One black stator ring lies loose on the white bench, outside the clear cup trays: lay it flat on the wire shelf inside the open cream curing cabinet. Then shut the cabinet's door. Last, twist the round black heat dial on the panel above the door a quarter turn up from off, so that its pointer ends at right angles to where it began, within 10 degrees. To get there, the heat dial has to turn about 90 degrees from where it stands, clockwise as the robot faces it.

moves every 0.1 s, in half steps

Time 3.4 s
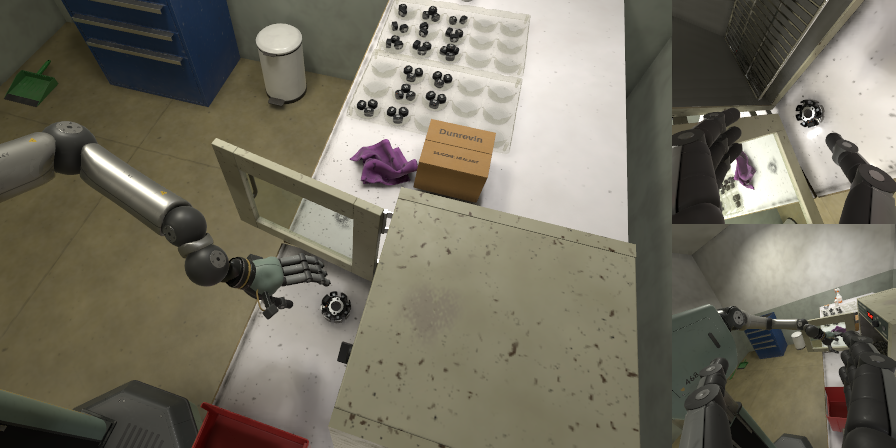C558 R409619205502507600596527496126t500425645i523574647m500574647r477574647e335643125 L478720343568572512437566458098t500558645i523443647m500443647r477443647e369656387

L502554505439424490500
L502552505439424490500e472584446
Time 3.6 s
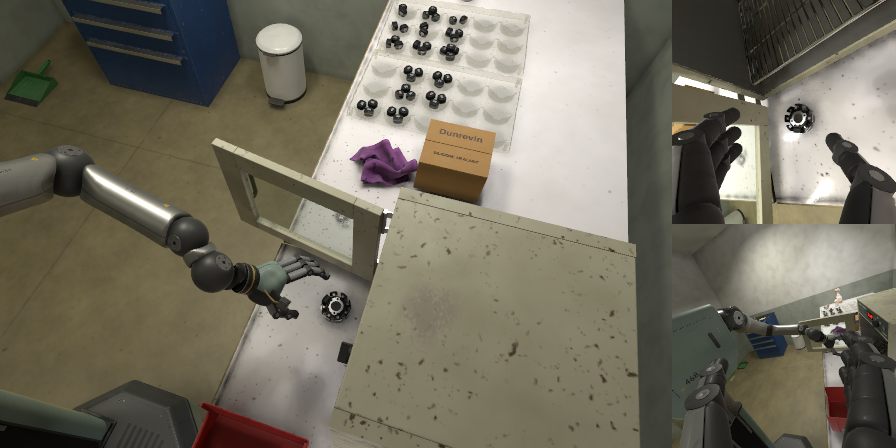C558 R409619205502507600596527496126t500425645i523574647m500574647r477574647e335643125 L479727344567573514456553428098t500558645i523443647m500443647r477443647e365666382

L502552505441424489500e473574442
L502548505446428489500e476568437
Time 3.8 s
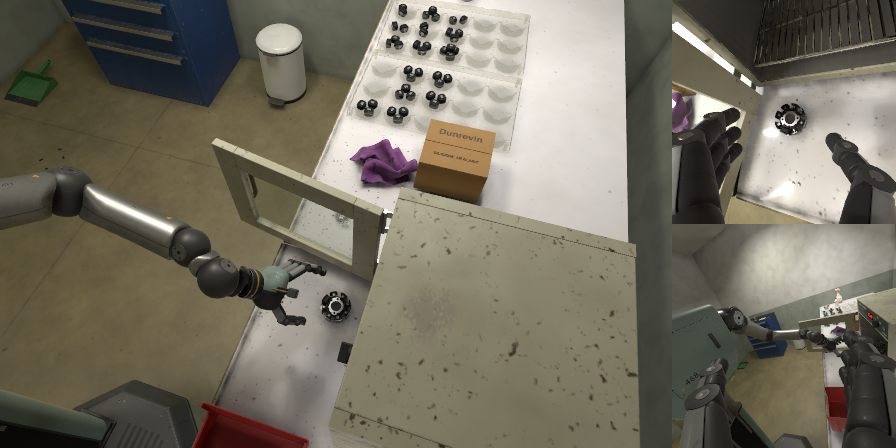C558 R409619205502507600596527496126t500425645i523574647m500574647r477574647e335643125 L479733345565574516482536408098t500558645i523443647m500443647r477443647e362674376

L500542504450434489500e479560438
L500530504463448490500e487544450
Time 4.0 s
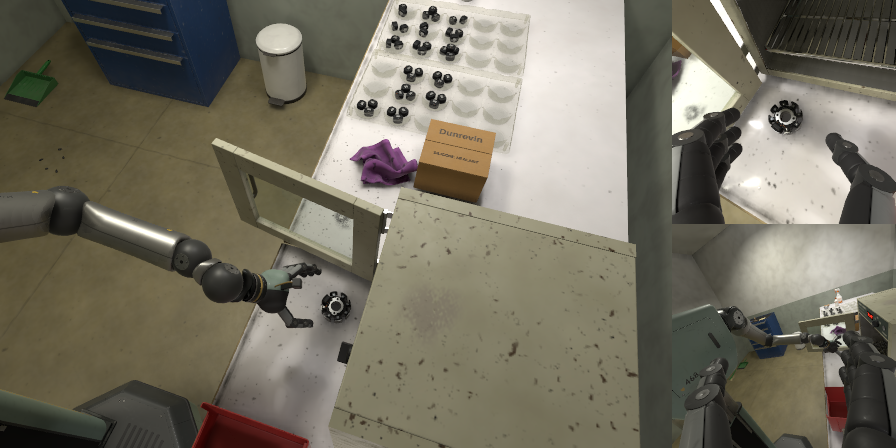C558 R409619205502507600596527496126t500425645i523574647m500574647r477574647e335643125 L479737345564575518506519402098t500558645i523443647m500443647r477443647e359681369

L499518502475466493500e493528466
L499506502488484497500
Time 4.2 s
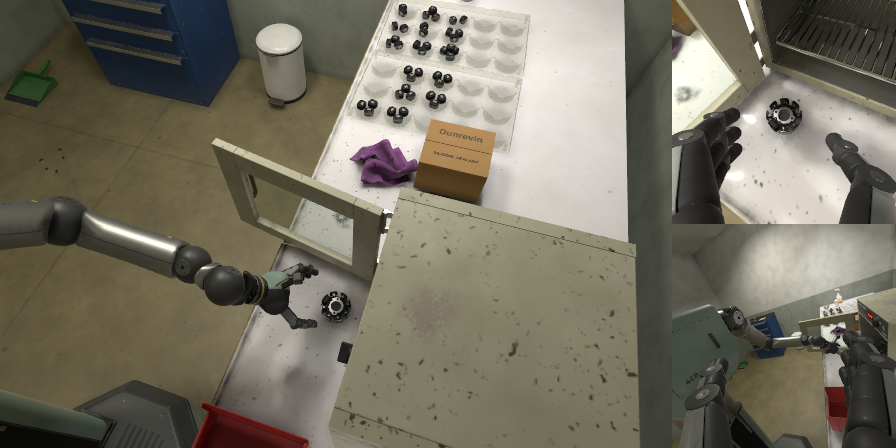C558 R409619205502507600596527496126t500425645i523574647m500574647r477574647e335643125 L479739345563575519516511402098t500558645i523443647m500443647r477443647e358684365

L500502500496494498500
hold
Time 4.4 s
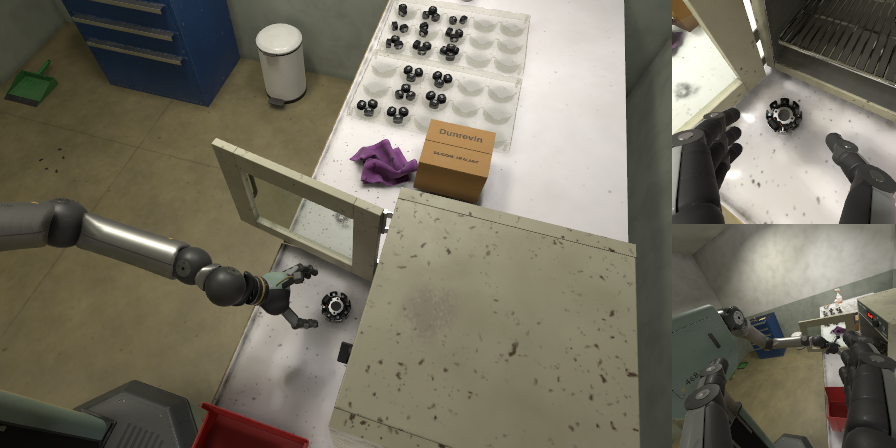C558 R409619205502507600596527496126t500425645i523574647m500574647r477574647e335643125 L479739345563575519518510402098t500558645i523443647m500443647r477443647e358685364

hold
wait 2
L497496501
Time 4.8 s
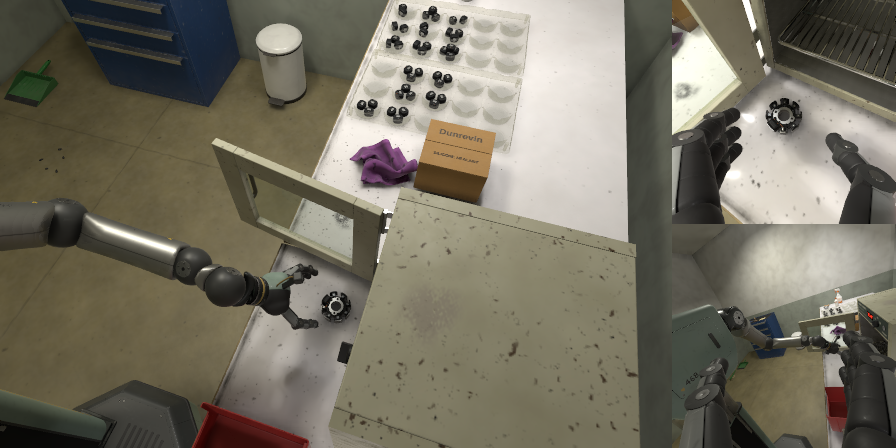C558 R409619205502507600596527496126t500425645i523574647m500574647r477574647e335643125 L479739345563575519517511402098t500558645i523443647m500443647r477443647e358685364

L496496500
L496496500
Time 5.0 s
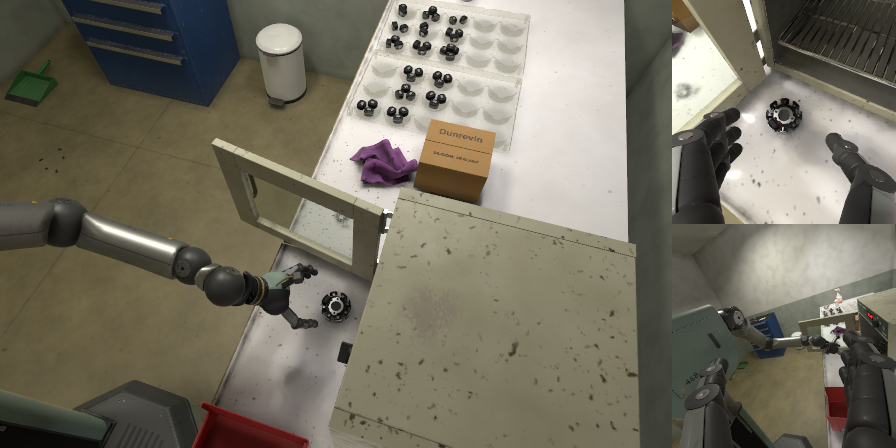C558 R409619205502507600596527496126t500425645i523574647m500574647r477574647e335643125 L479739345563575519517511402098t500558645i523443647m500443647r477443647e358685364

hold
hold
L500500500
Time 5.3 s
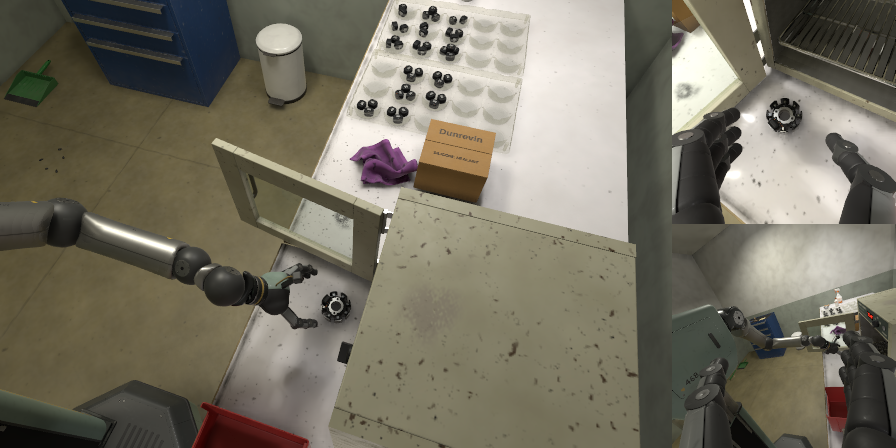C558 R409619205502507600596527496126t500425645i523574647m500574647r477574647e335643125 L479739345563575519517511402098t500558645i523443647m500443647r477443647e357685364

L505508502
L514520504
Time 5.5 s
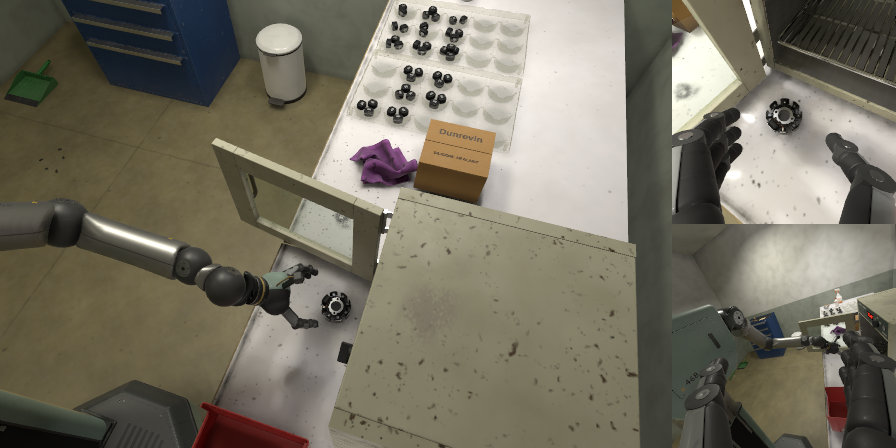C558 R409619205502507600596527496126t500425645i523574647m500574647r477574647e335643125 L480740345563575519517511402098t500558645i523443647m500443647r477443647e358685364

L529540509
L542556514
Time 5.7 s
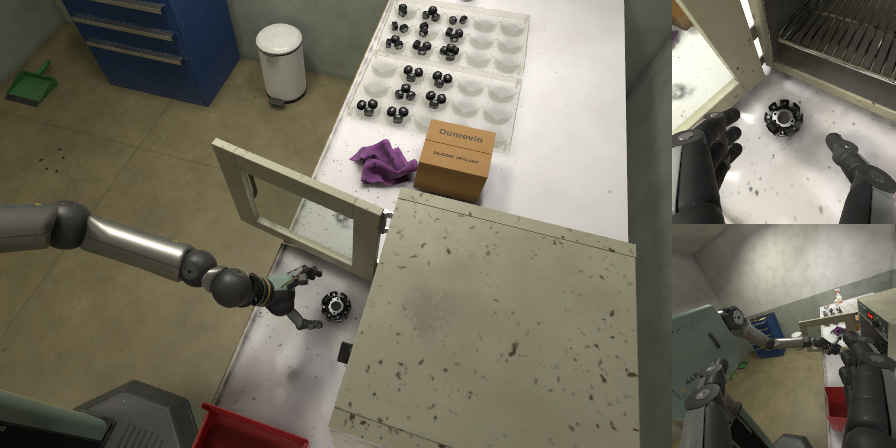C558 R409619205502507600596527496126t500425645i523574647m500574647r477574647e335643125 L483744346563575519517511402098t500558645i523443647m500443647r477443647e361685362

L544564513e549502474
L539562511e547500473
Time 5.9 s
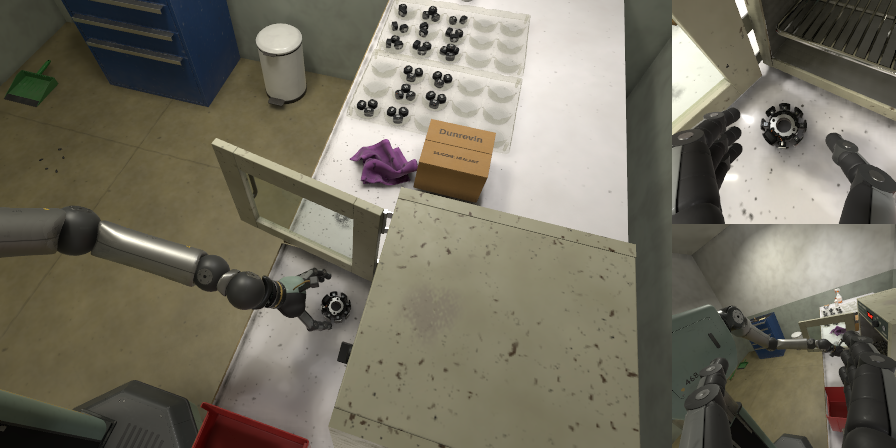C558 R409619205502507600596527496126t500425645i523574647m500574647r477574647e335643125 L488751348563575519517511402098t500558645i523443647m500443647r477443647e366686359

L527552508e538502473
L517544506t500498500i500502500m500502500r500502500
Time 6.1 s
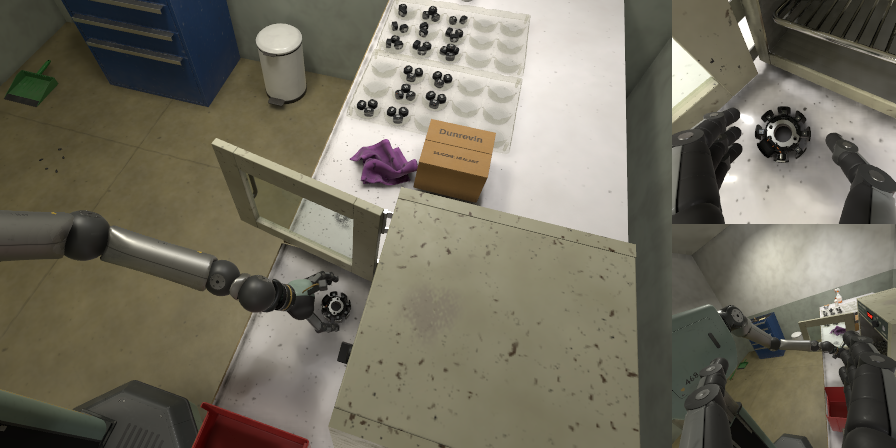C558 R409619205502507600596527496126t500425645i523574647m500574647r477574647e335643125 L492758349563575519517511402098t500558645i523443647m500443647r477443647e370686357

L511534505i500500499m500500499r500500499
L507524503t500492501i500504501m500504501r500504501
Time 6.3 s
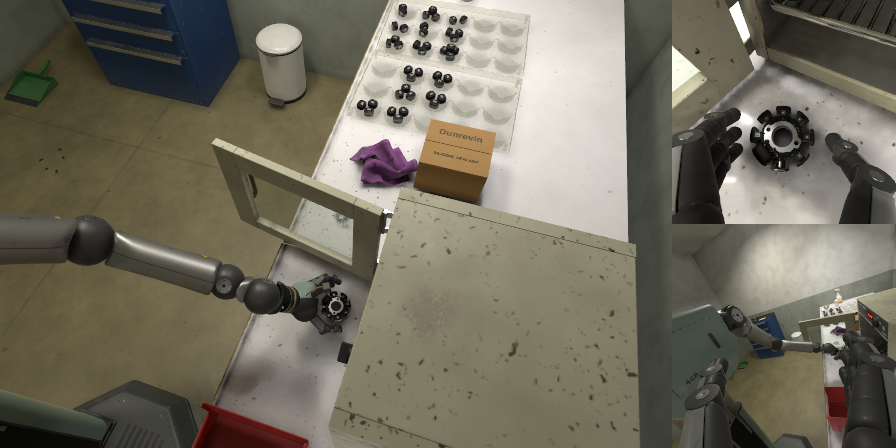C558 R409619205502507600596527496126t500425645i523574647m500574647r477574647e335643125 L493762349563575519517511402096t500557645i523444647m500444647r477444647e373686354

L502512501t500499500i500501500m500501500r500501500
Lt500499500i500502500m500502500r500502500
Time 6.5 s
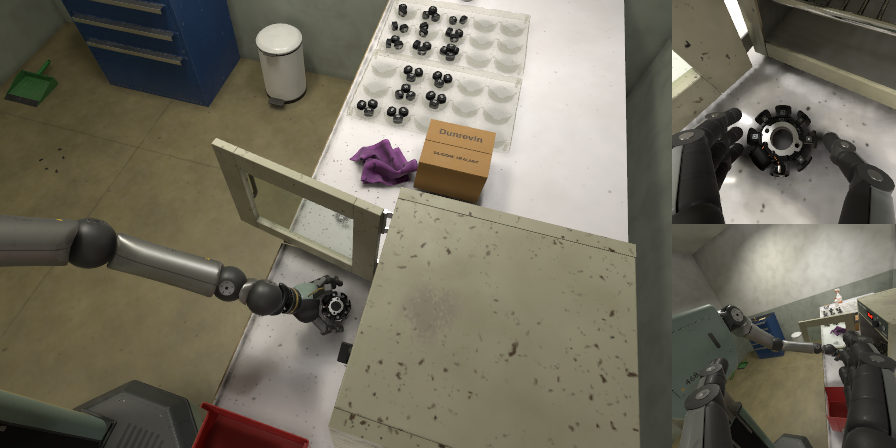C558 R409619205502507600596527496126t500425645i523574647m500574647r477574647e335643125 L494763349563575519517511402091t500554645i523445647m500445647r477445647e374687353

Lt500491500i500506500m500506500r500507500
Lt500480500i500512501m500512501r500512501
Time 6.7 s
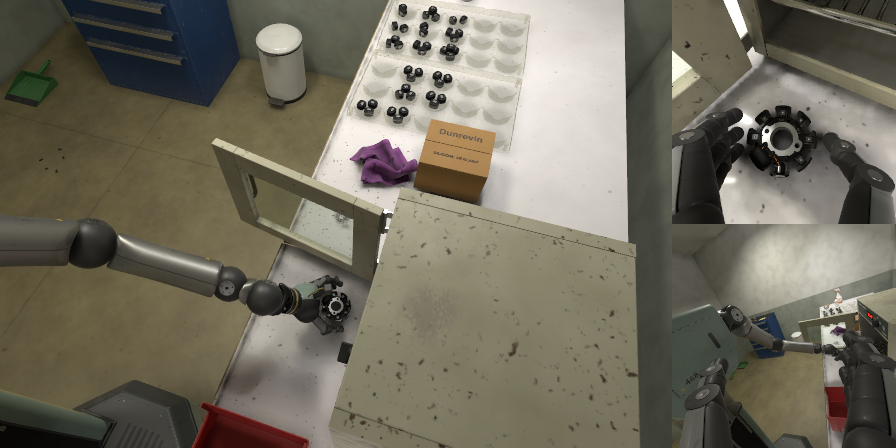C558 R409619205502507600596527496126t500425645i523574647m500574647r477574647e335643125 L494763349563575519517511402090t500554645i523446647m500446647r477446646e374687353

Lt500467496i500518500m500518500r500519500
Lt500466494i500519499m500519499r500521499
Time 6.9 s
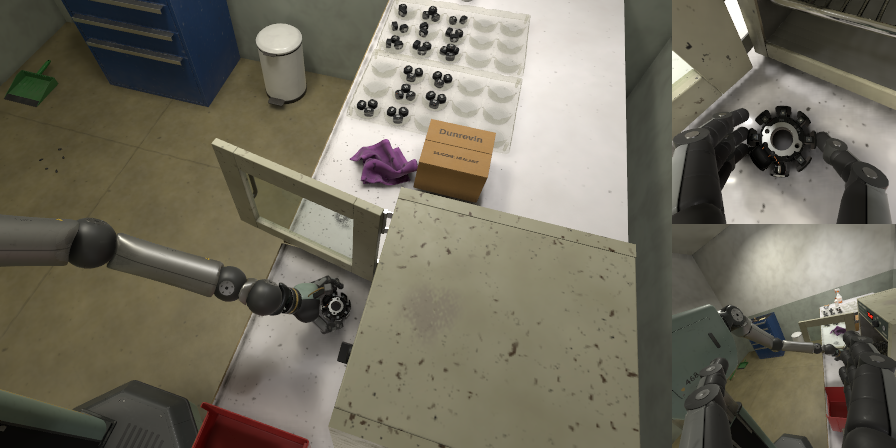C558 R409619205502507600596527496126t500425645i523574647m500574647r477574647e335643125 L494763350563575520517511402073t500542645i523455647m500451647r477452647e374687353

Lt500471493i500516498m500522498r500520498
Lt500473493i500512498m500529497r500520498
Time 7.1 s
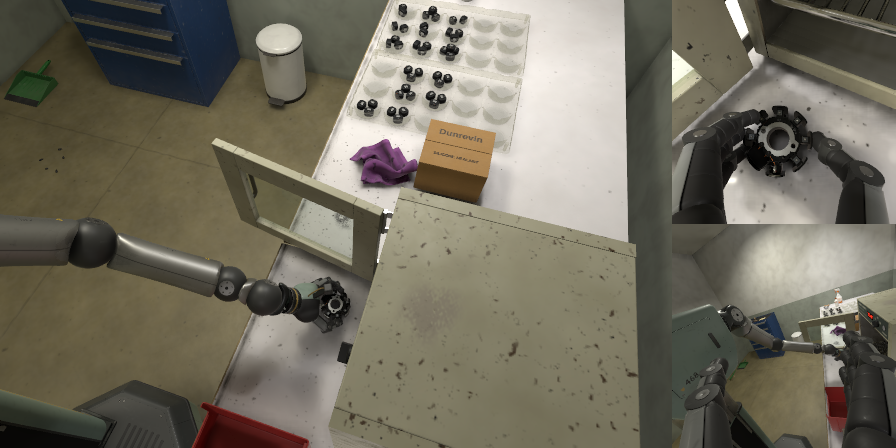C558 R409619205502507600596527496126t500425645i523574647m500574647r477574647e335643125 L494763350563575520517511402072t500539645i523467646m500449647r477454647e374686353

Lt500468490i500513498m500535495r500526497
Lt500467490i500510498m500536495
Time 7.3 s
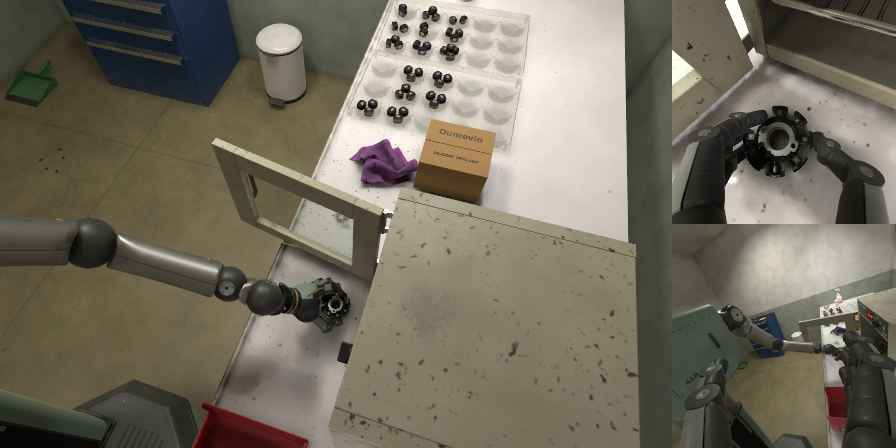C558 R409619205502507600596527496126t500425645i523574647m500574647r477574647e335643125 L494763350563575520517512402071t500538645i523473645m500449647r477454647e374686353

L498500499r500527496
hold
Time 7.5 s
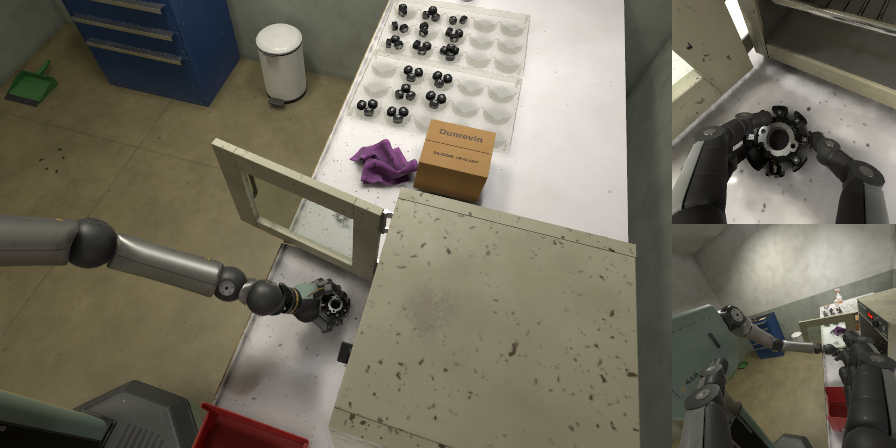C558 R409619205502507600596527496126t500425645i523574647m500574647r477574647e335643125 L494763350563575520517512402071t500538645i523479644m500449647r477454647e374686353

L498496499
L499486497
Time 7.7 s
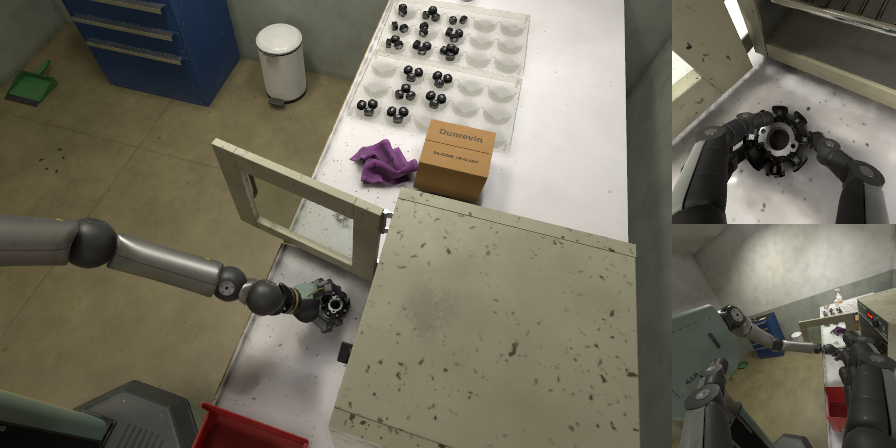C558 R409619205502507600596527496126t500425645i523574647m500574647r477574647e335643125 L494763349563575520517511402071t500538645i523479644m500449647r477455646e374686353

L501466494
L500440491498502499500
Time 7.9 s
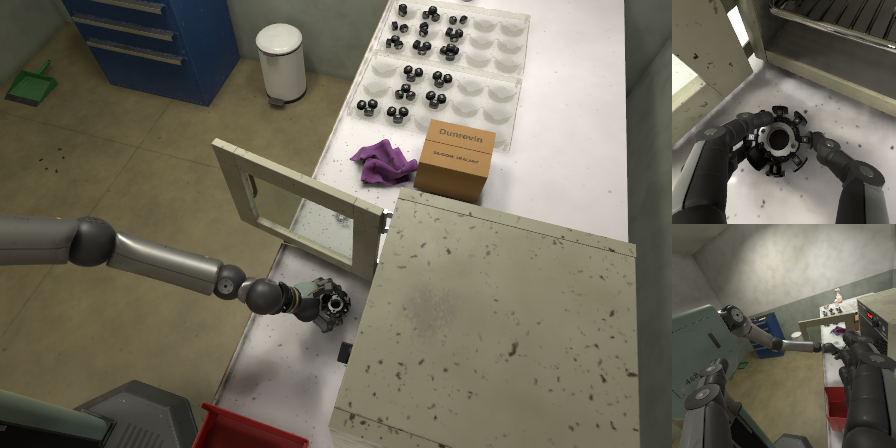C558 R409619205502507600596527496126t500425645i523574647m500574647r477574647e335643125 L494759348563575519517511402071t500538645i523479644m500449647r477455646e373686354

L499422478498504499500e493492521
L497412463500508500500e497492516
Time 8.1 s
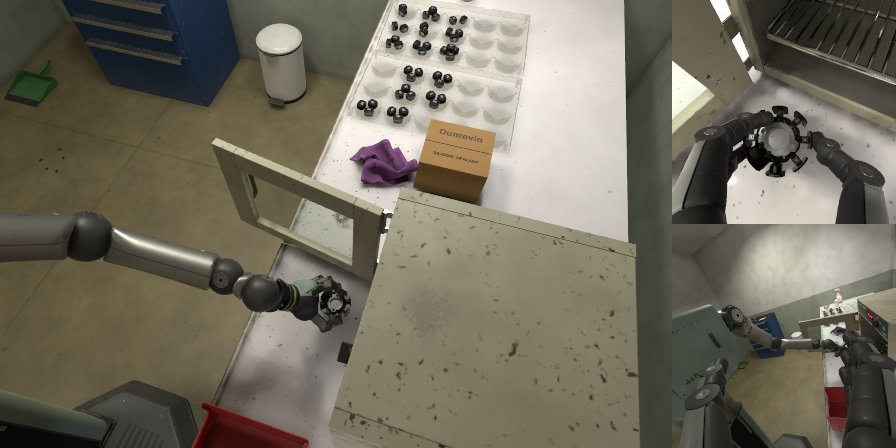C558 R409619205502507600596527496126t500425645i523574647m500574647r477574647e335643125 L494750346564575517515510402071t500538645i523479644m500449647r477455646e371686357

L500414445500514500500e500496504
L502426426500520500500e507500494
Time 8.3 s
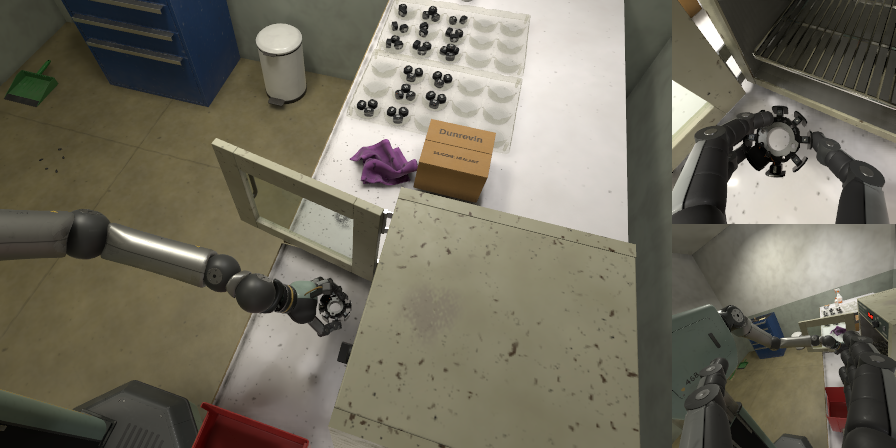C558 R409619205502507600596527496126t500425645i523574647m500574647r477574647e335643125 L494742339564575514509510401071t500538645i523479644m500449647r477455646e371685358

L502442422500522500500e512502488
L501454428500520500500e513504486
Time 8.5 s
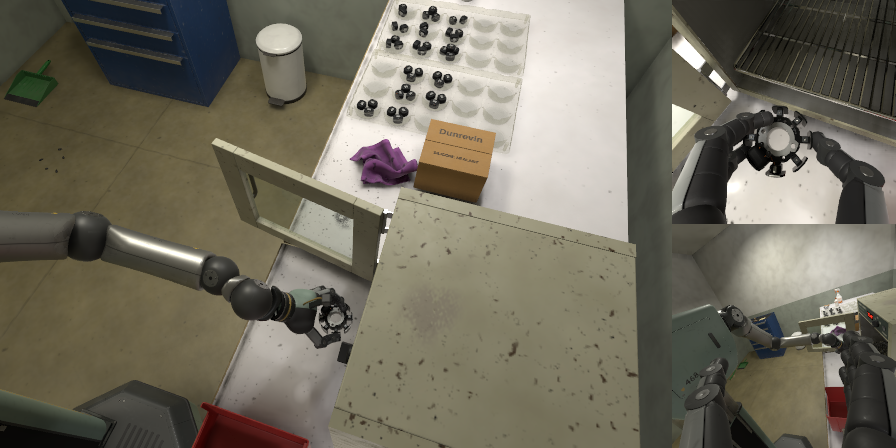C558 R409619205502507600596527496126t500425645i523574647m500574647r477574647e335643125 L494736330565575508501510401071t500538645i523480644m500449647r477455646e372685357

L500466445500516500500
L498476464501512498500
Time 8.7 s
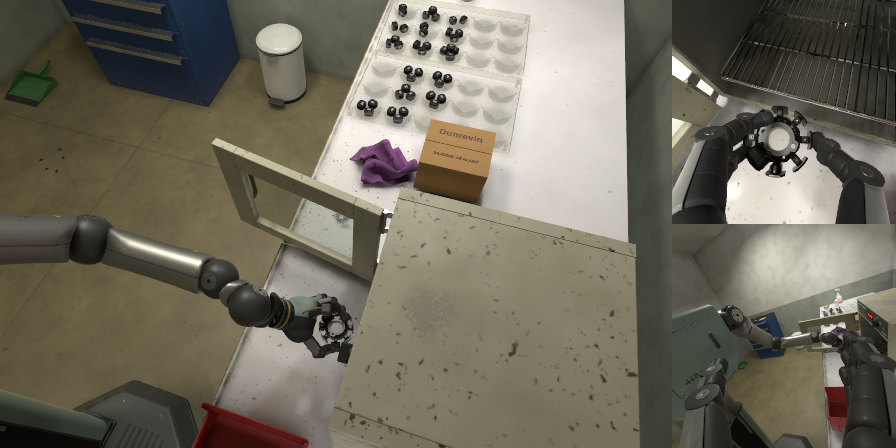C558 R409619205502507600596527496126t500425645i523574647m500574647r477574647e335643125 L495733325566575505495511401071t500538645i523480644m500449647r477455646e373686355

L498486484
L498492495498502499500
